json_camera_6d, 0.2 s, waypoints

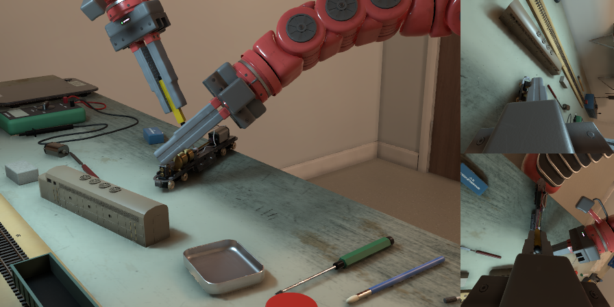R -82 -74 828, 42 90 10, 79 -31 -53, 10. L -84 1 752, -76 65 -7, -64 -76 -14, 0. Camera 1140, -3 -95 -32
{"right": {"position": [-0.082, -0.074, 0.828], "rotation": [0.449, -0.302, 0.841, 0.790, -0.306, -0.531], "gripper": 0.010}, "left": {"position": [-0.084, 0.001, 0.752], "rotation": [0.143, 0.060, -0.988, -0.635, -0.760, -0.138], "gripper": 0.000}}

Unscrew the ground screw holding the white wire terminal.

{"right": {"position": [-0.083, -0.075, 0.828], "rotation": [0.449, -0.302, 0.841, 0.790, -0.306, -0.532], "gripper": 0.001}, "left": {"position": [-0.084, 0.002, 0.752], "rotation": [0.142, 0.061, -0.988, -0.638, -0.757, -0.138], "gripper": 0.000}}
